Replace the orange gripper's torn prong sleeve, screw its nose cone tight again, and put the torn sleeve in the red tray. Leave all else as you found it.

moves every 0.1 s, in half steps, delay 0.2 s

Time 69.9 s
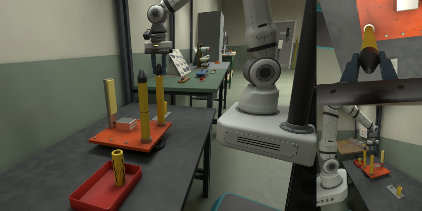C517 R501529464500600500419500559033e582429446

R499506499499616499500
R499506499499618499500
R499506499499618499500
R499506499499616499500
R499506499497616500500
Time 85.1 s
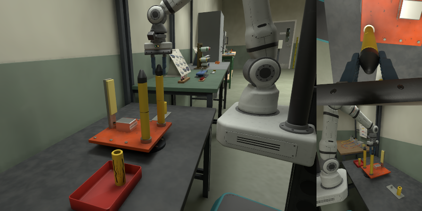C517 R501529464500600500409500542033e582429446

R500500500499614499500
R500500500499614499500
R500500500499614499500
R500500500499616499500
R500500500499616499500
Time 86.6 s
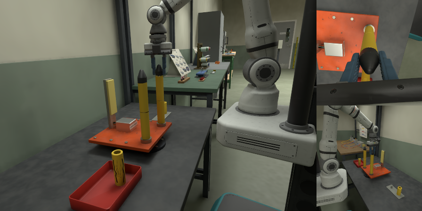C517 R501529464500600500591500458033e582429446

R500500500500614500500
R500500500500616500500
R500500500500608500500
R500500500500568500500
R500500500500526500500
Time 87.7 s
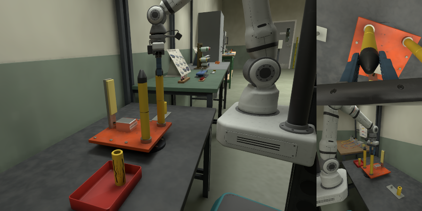C517 R501529464500600500500500400034e582429446

hold
hold
R500500500500492500500
R500500500500454500500
R500500500500412500500
R500500500500390500500
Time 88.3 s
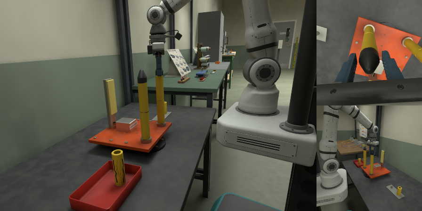C517 R501530464500600500505500400044e582429446

R500500500499384501500
R500500500499384501500
R500498500500386500500
R500498500500386500500
R500500500500386500500
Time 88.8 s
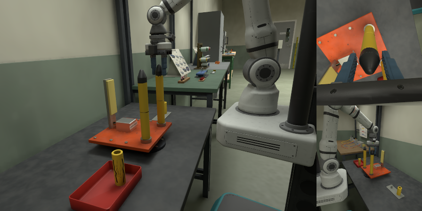C517 R501530464500600500587500451044e582429446

R501500501500384500500
R501500499500384500500
R500500500500386500500
R500500500501386501500
R500500500500386500500
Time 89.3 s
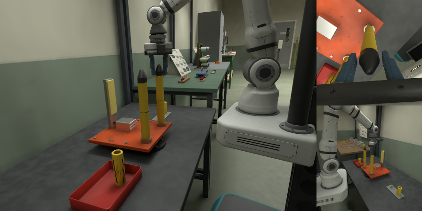C517 R501530464500600500586500551044e582429446

R501500499500386500500
R500500500500386500500
R500500500500384500500
R500498500500384500500
R500500500500386500500
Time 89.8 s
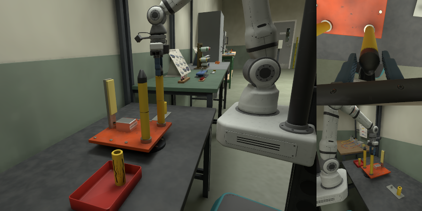C517 R501530464500600500500500600044e582429446

R500500500499386501500
R500500500499386501500
R500498500501386501500
R501498501501384501500
R500500500500384500500
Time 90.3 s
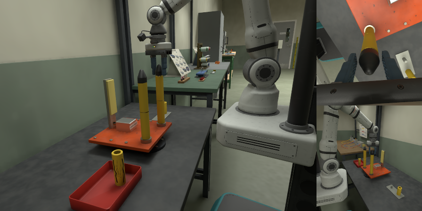C517 R501530464500600500414500550044e582429446

R500500500500386500500
R500500500500386500500
R500500500501386501500
R500500500500386500500
R500500500500392500500
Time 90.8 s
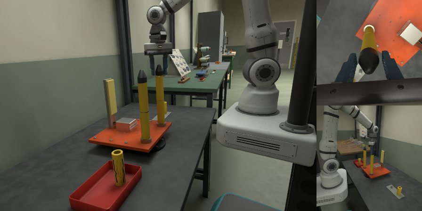C517 R501530464500600500413500450044e582429446

R500500500499430501500
hold
hold
hold
R500500500500500500460
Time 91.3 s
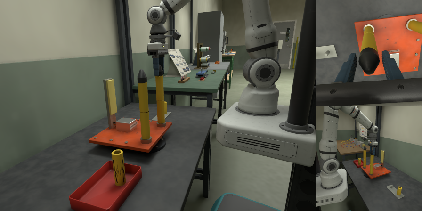C517 R501530464500600500459500409044e582429446

R500498500500500500460
R500500500500500500460
R500500500500500500466
hold
hold
R500500500500526500500
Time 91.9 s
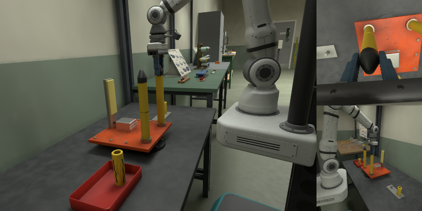C517 R501530464500600500459500409033e582429446

R500500500500570500500
R500500500500602500500
R500500500500612500500
R500500500499614499500
R500500500499616499500
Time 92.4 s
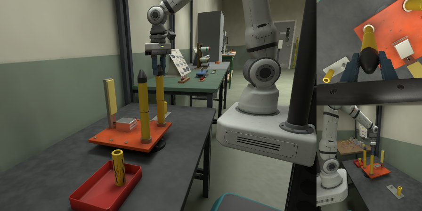C517 R501530464500600500413500451033e582429446

R500500500499616499500
R500500500499614499500
R500500500499614499500
R500500500499616499500
R500500500499616499500
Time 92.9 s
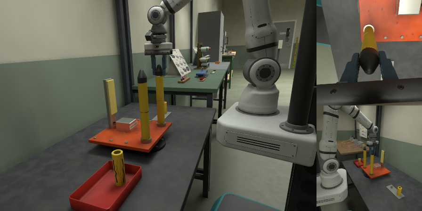C517 R501530464499600501414499551033e582429446

R500500500499614499500
R500500500499614499500
R500500500497616500500
R500500500497616500500
R500500500497614500500
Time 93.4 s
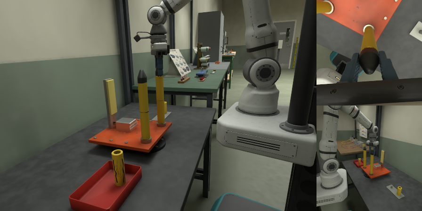C517 R501530464500600501501499600033e582429446

R500500500497614500500
R500500500497616500500
R500500500497616500500
R500500500499614501500
R500500500499614501500
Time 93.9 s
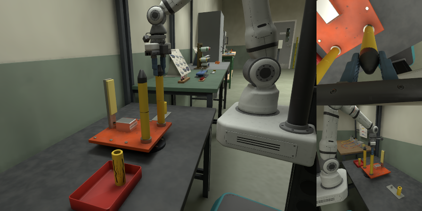C517 R501530464501600501587499549033e582429446

R500500500499616501500
R500500500499616501500
R500500500499614501500
R500500500499614501500
R500500500500614500500
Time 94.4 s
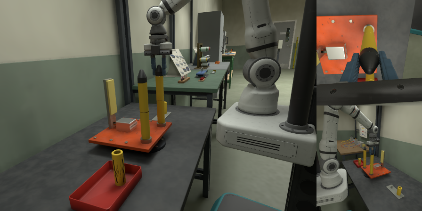C517 R501530464501600500586500449033e581429446

R500500500500616500500
R500500500500616500500
R500500500500590500500
R500500500500544500500
R500500500500512500500
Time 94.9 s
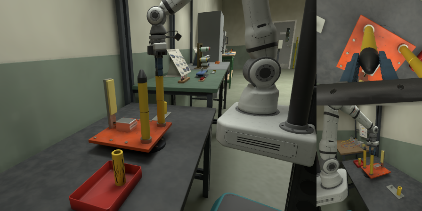C517 R501530464500600500505500400033e582429446

hold
hold
R500500500500500500511
hold
hold
hold
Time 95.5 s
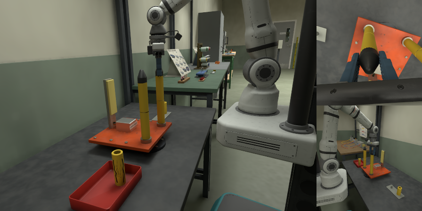C517 R501530464500600500500500400037e582429446

R500500500500474500500
R500500500500430500500
R500498500500398500500
R500498500501388501500
R500500500500386503500
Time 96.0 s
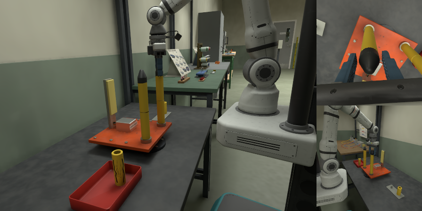C517 R501530464500600500532500405044e581429446

R501500499500386500500
R500500500500386500500
R500500500500384500500
R501500501500384500500
R501500501500386500500
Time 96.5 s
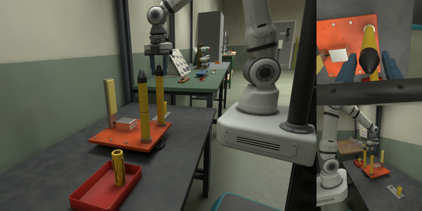C517 R501530464500600500598500479044e582429446

R500500500500386500500
R500500500500386500500
R500498500500410500500
R500498500500454500500
hold
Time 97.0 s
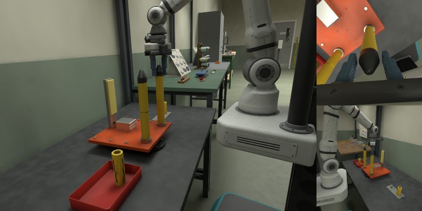C517 R501530464500600500568500573044e582429446

hold
R500500500500502500460
R500500500500500500460
R500500500500500500460
hold
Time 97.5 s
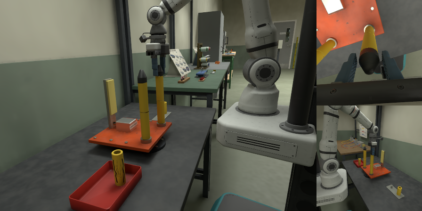C517 R501530464500600500559500580037e582429446

R500500500500508500500
R500500500500542500500
R500500500500582500500
R500500500500602500500
R500500500500604500500
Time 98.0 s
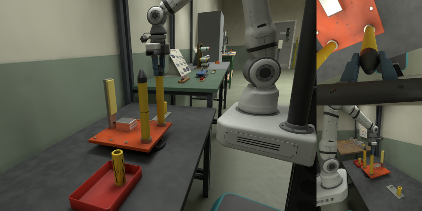C517 R501530464500600500574500567033e582429446

R500500500500604500500
R500500500499604499500
R500500500499606499500
R500500500499606499500
R500500500499604499500
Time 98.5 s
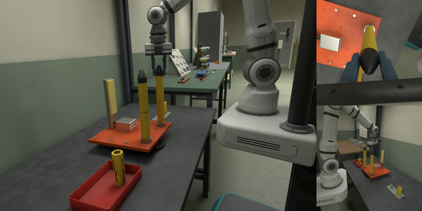C517 R501530464500600500598500478033e582429446

R500500500499602499500
R500500500499586499500
R500500500499566499500
R500500500499538499500
hold
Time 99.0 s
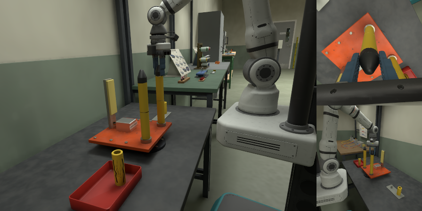C517 R501530464500600500548500412033e582429446

R500500500500504500500
hold
R500500500500506500500
R500500500500524500500
R500500500500540500500
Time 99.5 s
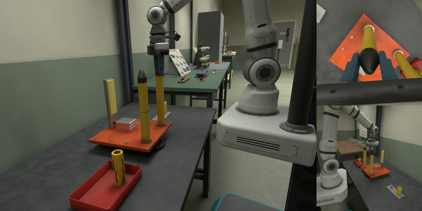C517 R501530464500600500537500407033e582429446

R500500500500532500500
hold
hold
R500500500500504500530
hold
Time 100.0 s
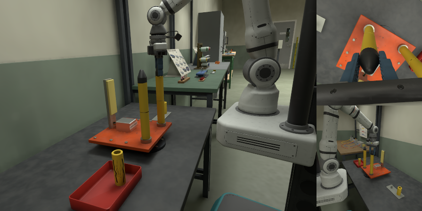C517 R501530464500600500520500402032e582429446

hold
hold
hold
hold
R500496500
R500480500
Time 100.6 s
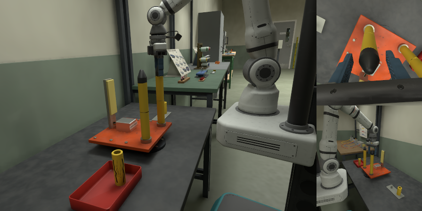C517 R501530464500600500519500402062e582429446

R500460500
R500436500
R500420500
R500414500
R501418499
